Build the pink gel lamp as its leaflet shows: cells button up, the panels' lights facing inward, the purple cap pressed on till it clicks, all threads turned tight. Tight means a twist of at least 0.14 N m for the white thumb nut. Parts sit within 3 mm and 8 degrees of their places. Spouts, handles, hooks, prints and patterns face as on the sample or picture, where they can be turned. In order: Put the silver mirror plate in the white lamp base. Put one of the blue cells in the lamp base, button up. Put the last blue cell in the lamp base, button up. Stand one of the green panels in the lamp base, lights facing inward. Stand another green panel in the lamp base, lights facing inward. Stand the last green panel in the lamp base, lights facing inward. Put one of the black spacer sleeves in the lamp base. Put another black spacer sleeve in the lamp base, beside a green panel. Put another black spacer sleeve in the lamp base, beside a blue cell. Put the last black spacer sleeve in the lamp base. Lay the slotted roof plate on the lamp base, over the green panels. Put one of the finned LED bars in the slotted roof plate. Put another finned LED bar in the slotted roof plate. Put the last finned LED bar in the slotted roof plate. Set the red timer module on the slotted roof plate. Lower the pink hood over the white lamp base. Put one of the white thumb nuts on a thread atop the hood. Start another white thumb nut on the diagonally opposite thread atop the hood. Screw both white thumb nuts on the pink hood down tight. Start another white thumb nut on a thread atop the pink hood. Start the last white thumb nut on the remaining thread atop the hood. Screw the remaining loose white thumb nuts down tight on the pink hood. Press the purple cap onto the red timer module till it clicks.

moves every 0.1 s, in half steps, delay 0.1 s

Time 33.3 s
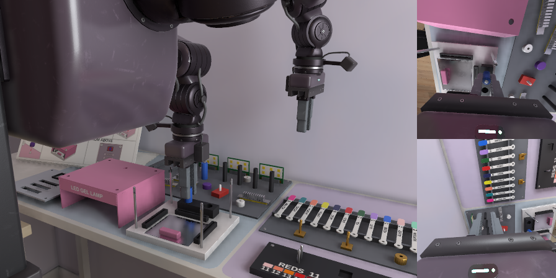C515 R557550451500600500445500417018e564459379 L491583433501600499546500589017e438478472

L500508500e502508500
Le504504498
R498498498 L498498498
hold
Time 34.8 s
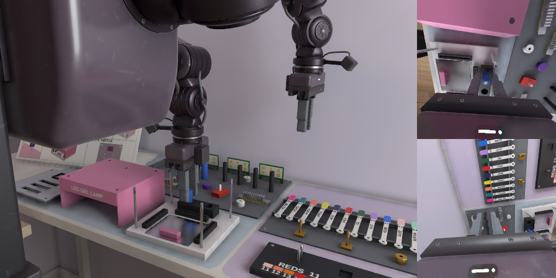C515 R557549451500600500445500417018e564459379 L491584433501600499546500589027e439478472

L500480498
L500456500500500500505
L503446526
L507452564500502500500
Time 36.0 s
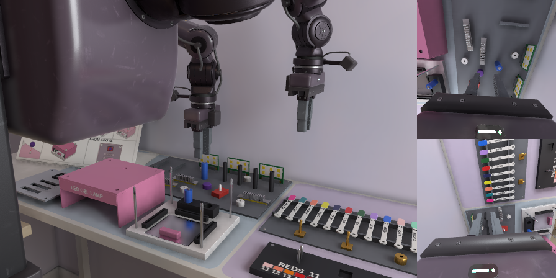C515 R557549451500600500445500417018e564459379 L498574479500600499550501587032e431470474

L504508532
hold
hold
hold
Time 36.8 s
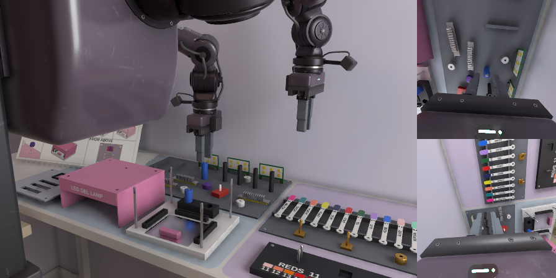C515 R557549451500600500445500417018e564459379 L499580485500600500551500586032e434474474

L498528498
L498524496500500500468
L498514498
hold
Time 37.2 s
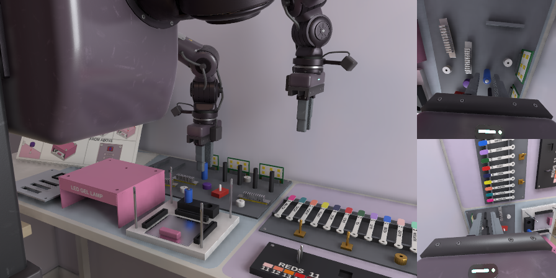C515 R557549451500600500445500417018e564459379 L499586485500600500551500586032e436478473

hold
hold
hold
hold
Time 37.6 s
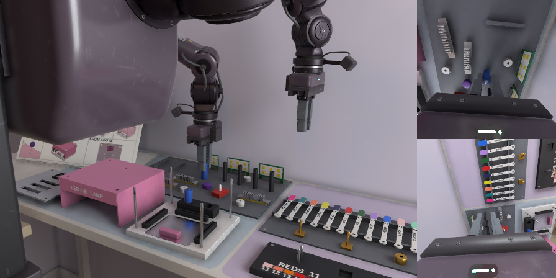C515 R557549451500600500445500417018e564459379 L499586485500600500551500586017e436478473

hold
L499482480
L500466458
L500460430502498500500
L499466404500496500500
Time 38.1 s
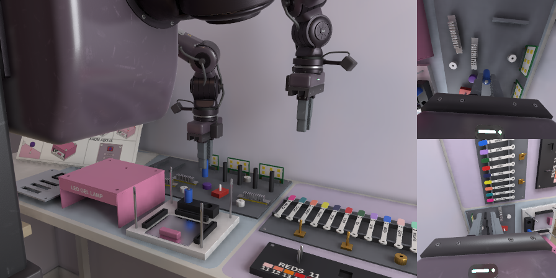C515 R557549451500600500445500417018e564459379 L500582479500600500550500586017e435476474

L500474392e514490493
L502482388498498500500e522492491
L502490386500498500500
L502494386500498500500
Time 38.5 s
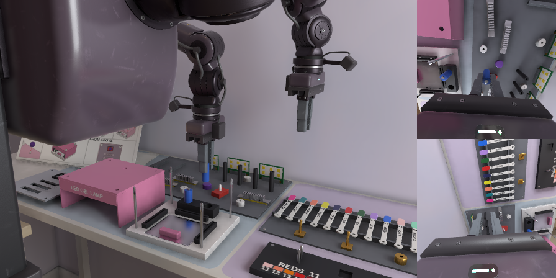C515 R557549451500600500445500417018e564459379 L500577455500600500548500587017e436473473

L502498388500498500500
L501500396500496500500
L500502420
L499504448498500500500
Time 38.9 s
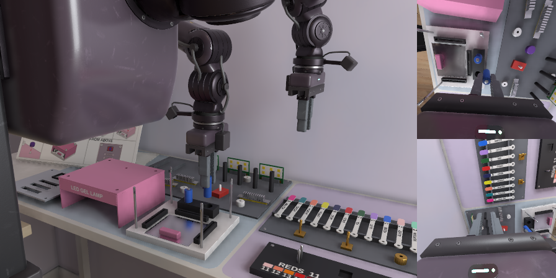C515 R557549450500600500445500417018e564459379 L501577430500600501546499589017e447476468

L499502476
L498500494
hold
hold
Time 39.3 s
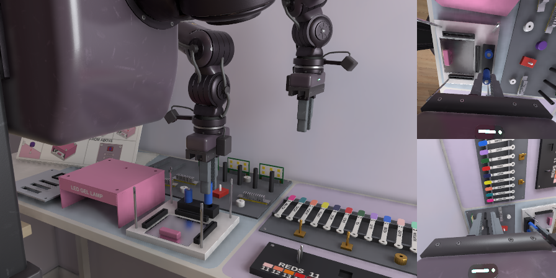C515 R557549451500600500445500417018e564459379 L502578427500600500547500588017e448477467

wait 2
L498500500
L498504500
L498508500498500498500
L498508498e500498500
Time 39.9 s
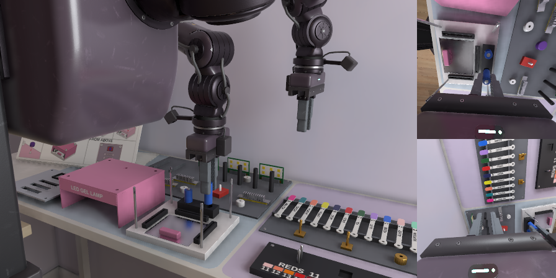C515 R557549451500600500445500417018e564459379 L502578428500600500547500588017e448477467

L498508498e500500500
L498508498e502506500
R498498498 L498498498
hold
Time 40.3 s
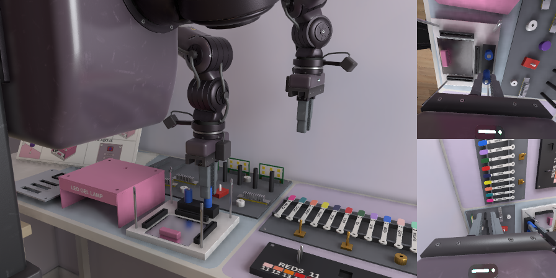C515 R557549451500600500445500417018e564458379 L502580427501600499547500588017e448478468

hold
hold
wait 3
L498498500
L498500502
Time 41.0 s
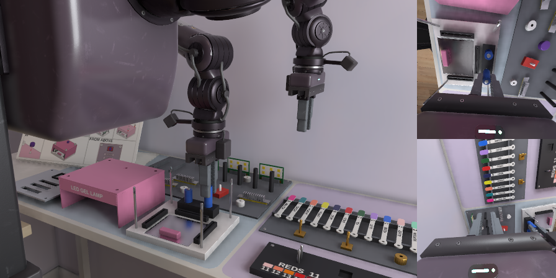C515 R557549451500600500445500417018e564458380 L502580427501600499547500588017e448478468

L498502502
L498502500
L498502500
L498502498
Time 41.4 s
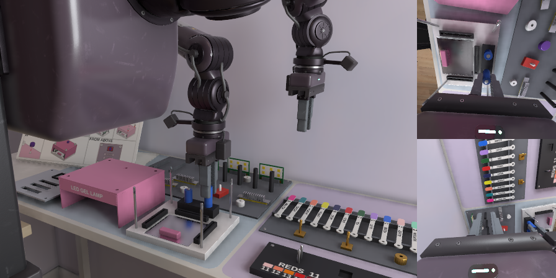C515 R557549451500600500445500417018e564458380 L502580428501600499547501588017e448478468

hold
hold
hold
L498502498
L498506498
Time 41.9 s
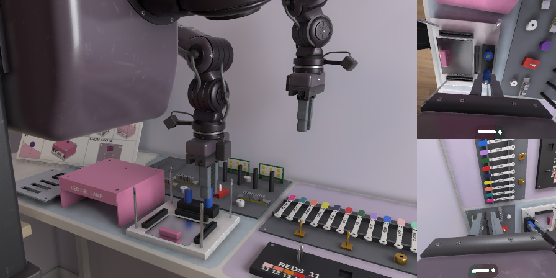C515 R557549451500600500445500417018e564458380 L502580428501600499547500588017e448478468

L498508500
L498508500
L498508498
L498510498
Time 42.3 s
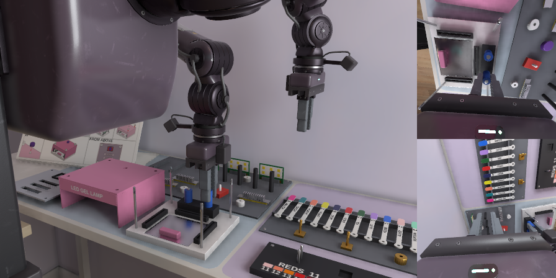C515 R557549451500600500445500417018e564458380 L502583428501600499547500588017e449480467

L498510498
L498508500
L498504500
L498504500
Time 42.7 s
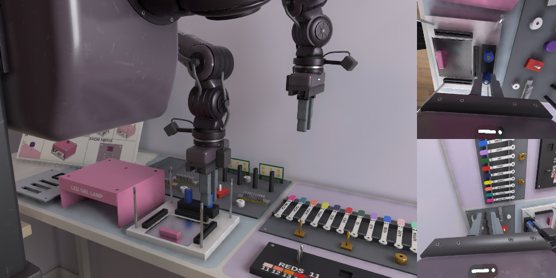C515 R557549451500600500445500417018e564458380 L502584427501600499547501588017e449481467

hold
L498498500
hold
hold
hold
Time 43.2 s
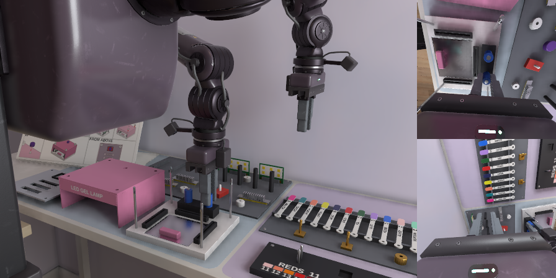C515 R557549451500600500445500417018e564458380 L502584428501600499547501588017e449481467

hold
hold
L498500498500500500510
L498500498500498500509
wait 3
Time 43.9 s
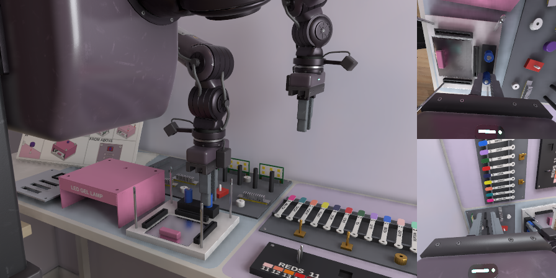C515 R557549451500600500445500417018e564458380 L502584427501600499546500589017e449481467

hold
L498490500
L498462500
L497440512502502500492
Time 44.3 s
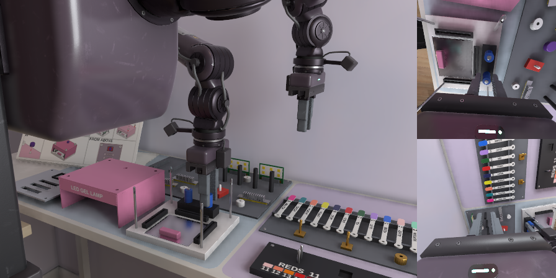C515 R557549451500600500445500417018e564458380 L502583427501600499546501589026e448479468

L497450556
L499470602502502498500
L499488626e453478520
L499496632502502500500
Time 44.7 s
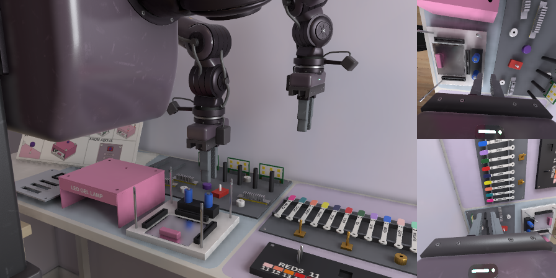C515 R557549450500600500445500417018e564458380 L502574439501600500547499588018e442474471

L499498632
L499498628504502498500
L499498628504502498500
L501500630504502498500e506498498
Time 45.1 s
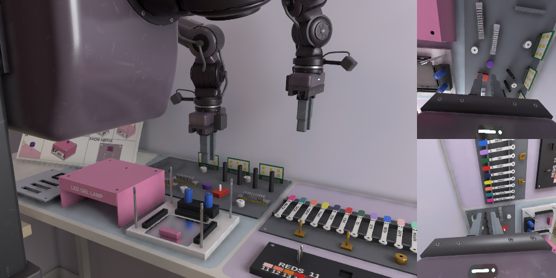C515 R557549451500600500445500417018e564458379 L502574468502600501548498587018e434471474

L501504628504502500500
L500504620504502500500
L499512594502502498500
L499512562
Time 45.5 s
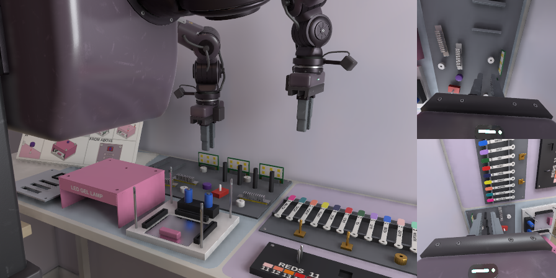C515 R557549451500600500445500417018e564458379 L502575499502600503550496587018e437473473

L497508528
L498500506502500500500
hold
L498498496502500500500
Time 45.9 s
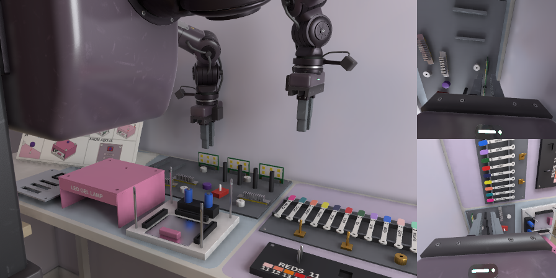C515 R557549451500600500445500417018e564458379 L502576506503600504550495586018e438475473

hold
hold
L500514498
L500530498
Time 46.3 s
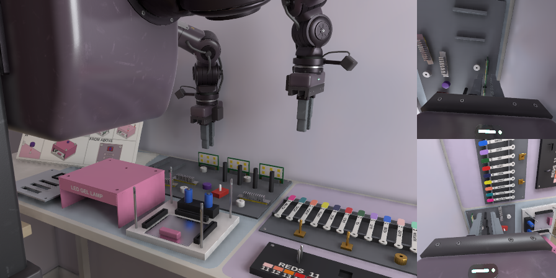C515 R557549451500600500445500417018e564458379 L502576506503600504550495586018e438475473

L498536498
L498532500
L498528500
L500524500502500500482
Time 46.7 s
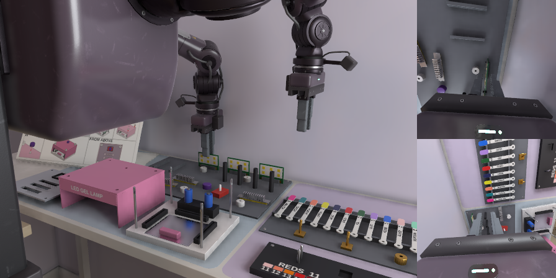C515 R557549451500600500445500417018e564458379 L502584506503600504550495586018e440480472

L498514498
hold
hold
hold
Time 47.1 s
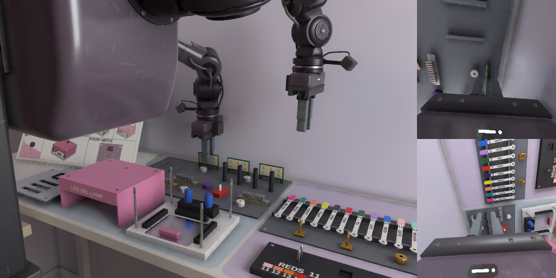C515 R557549451500600500445500417018e564458379 L502587506503600505550494586007e441482472

hold
hold
hold
L498474498
L498446496
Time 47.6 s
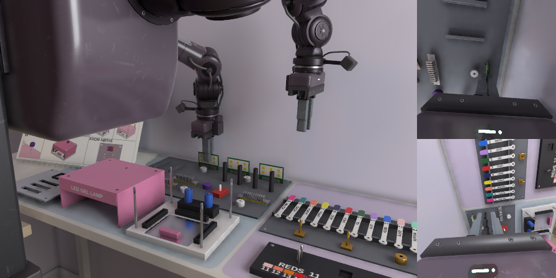C515 R557549451500600500445500417018e564458379 L502585506503600505550494586003e440480472

L497416488498500500500e490446503
L495402472496498500500e482440503
L489418437496498498500e464450508
L483450399
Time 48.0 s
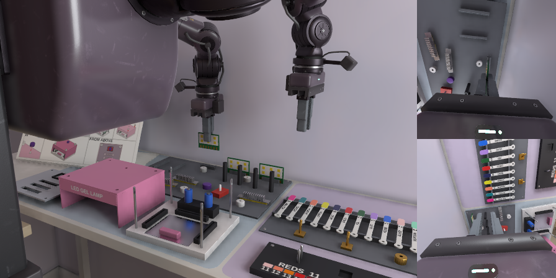C515 R557549451500600500445500417018e564458379 L502569502504600504550495587003e436471473

L480478377496498500500
L481494371496498500500
L483502369496498498500e490500503
L483500369496498498500
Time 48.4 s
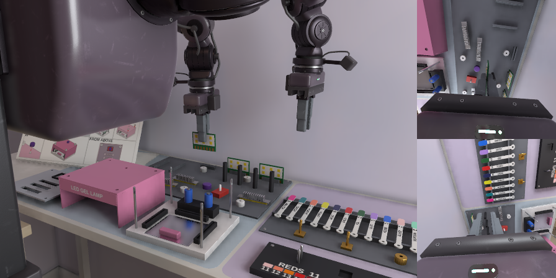C515 R557549451500600500445500417018e564458379 L498565472505600502548496587003e426466475

L483498369
L481500369496500500500
L481502369496498498500e528512495
L483506373496498498500e540512490
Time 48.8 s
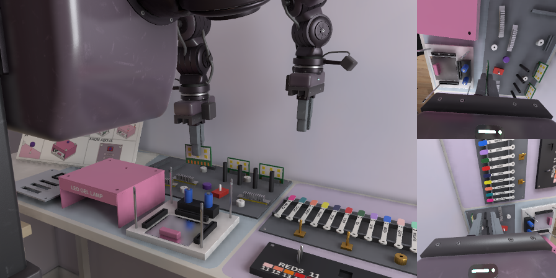C515 R557549451500600500445500417018e564458380 L495565443506600500547497588003e430467474

L486534389496498498500e546528490
L487564411496498498500
L491570448
L497558482498500500500
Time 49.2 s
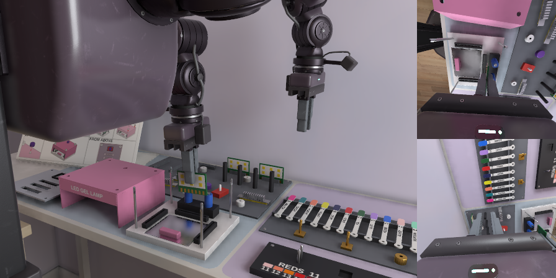C515 R557549451500600500445500417018e564458380 L493574425507600497546499589003e438473472

L498534498
hold
hold
hold
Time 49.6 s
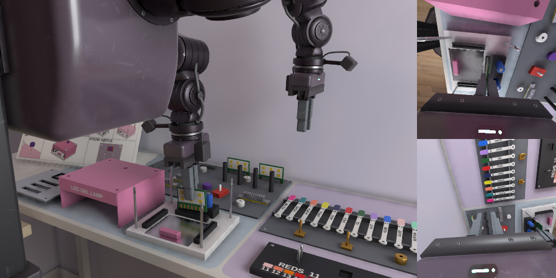C515 R557549451500600500445500417018e564458380 L493580424507600497546500589003e440479472

hold
L498502498
L498506498
L498508498
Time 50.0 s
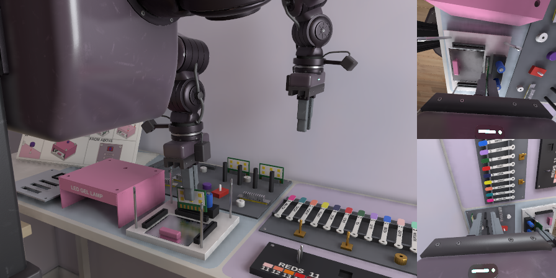C515 R557549451500600500445500417018e564458380 L493581424507600497546500589003e441479472

L498508500
L496506500
L494502500502500502500
L494502500504500508500
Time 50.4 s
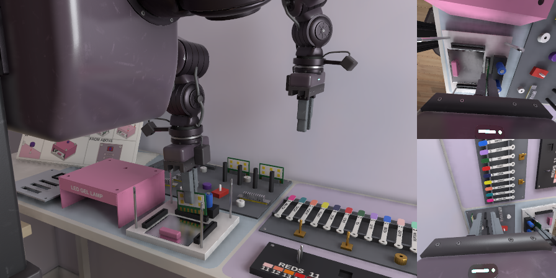C515 R557549451500600500445500417018e564458380 L492582424506600497546500589003e441480472

L496504500507500514500
L498506500
L500506498
hold
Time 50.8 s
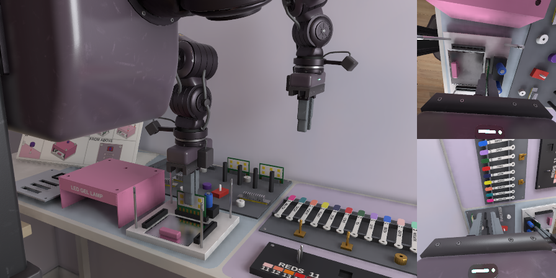C515 R557549450500600500445500417018e564458380 L493583424500600500546500589003e445480469

hold
L498504500500500500500
hold
hold
hold
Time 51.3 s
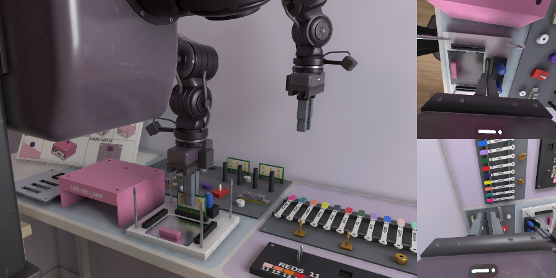C515 R557549451500600500445500417018e564458380 L493583424500600500546500589003e446480469

L498506498
L498510498
L498514500
L496516500
L496518500
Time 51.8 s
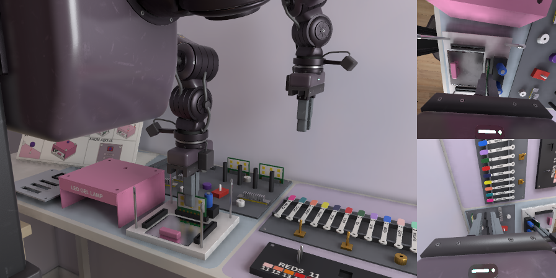C515 R557549451500600500445500417018e564458380 L493584424500600500547500589003e446481469

L498518500
L498518500e506508496
L498500500e498500502
hold
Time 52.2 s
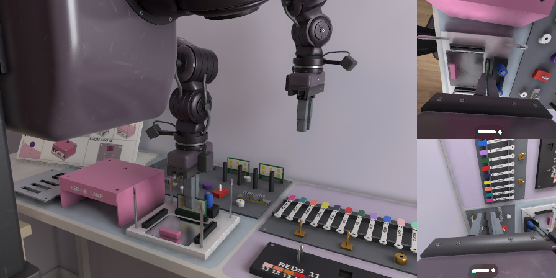C515 R556549451500600500445500417018e564458380 L493585424500600500547500589003e446481469

hold
hold
hold
hold
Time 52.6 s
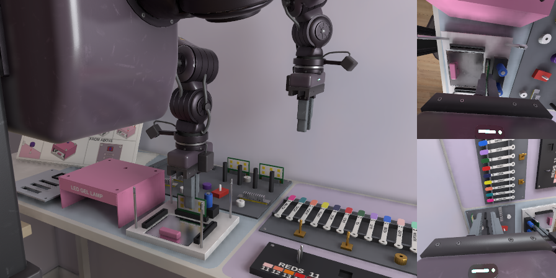C515 R557549451500600500445500417018e564458380 L493585424500600500547500589003e446482469

L498500498500500500510
L498500498500500500509
hold
hold
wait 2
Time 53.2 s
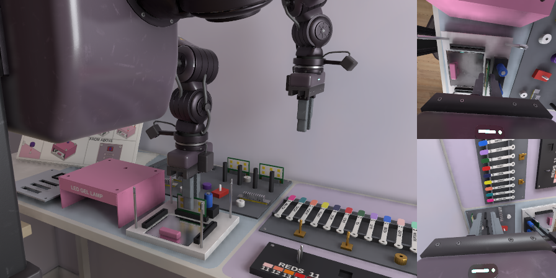C515 R557549451500600500445500417018e564458380 L493585424500600500547500589012e446482469

L498484500
L498456502
L509442524502500500506
L529452565502502498500
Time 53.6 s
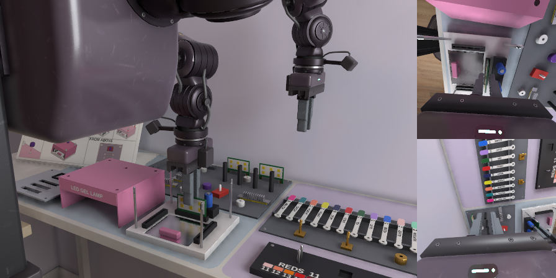C515 R557549451500600500445500417018e564458379 L493581424500600500546500589012e445479470

L545470598502502498500
L550486614502502500500e488478505
L550494616504502500500e502484498
L552496613504502498500e508492496
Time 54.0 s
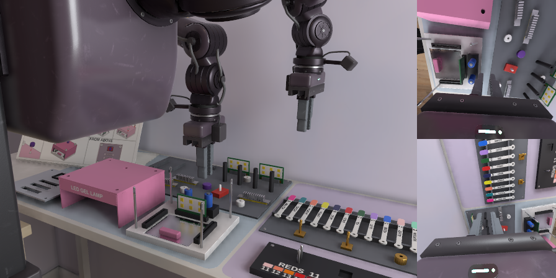C515 R557549451500600500445500417018e564458380 L501574443500600501548499588018e441473471

L552498611504502498500e518500491
L552498613504502498500e531506484
L550502614504502498500e539512480
L550506612e549520473
